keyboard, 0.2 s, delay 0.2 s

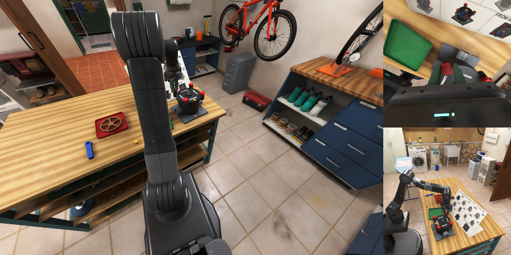R -103 424 698, 0 100 0, 46 0 89, 30. Base. Camera 586, 0 74 67, 100 0 0

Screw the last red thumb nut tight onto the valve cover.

> e2 z11
